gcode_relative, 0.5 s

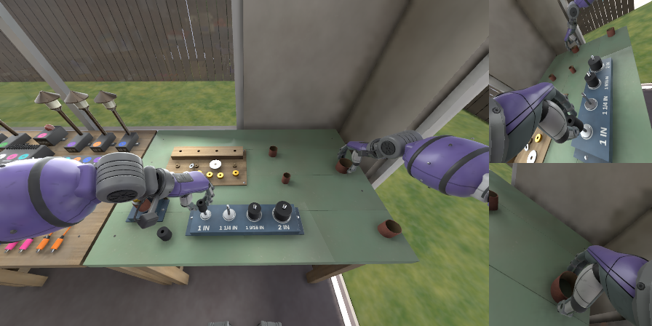R 594 -413 35, 0 0 -100, 100 0 0, 62, tips 15 8 124, 24 85 126, 6 85 126, -10 40 66. L 377 124 105, 0 0 -100, -64 77 0, 18, tips 14 -29 124, 24 -62 125, 6 -62 125, -11 -43 55. Base. Head 0 48. Camera 150 0 528, 67 0 -74, 0 -100 0

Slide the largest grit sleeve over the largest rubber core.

T1 G91 G1 X0.0 Y0.0 Z0.0 A0.0 B0.0 C0.0 S33.3
T1 M100 (thumb) 1.2 12.4 -1.9
T1 M100 (index) -1.2 -5.4 -0.9
T1 M100 (middle) 0.0 -6.0 -2.0
T1 M100 (ring) 0.0 0.0 -3.1
T2 G91 G1 X0.2 Y-0.2 Z-12.7 A0.0 B0.0 C0.0 S3.2
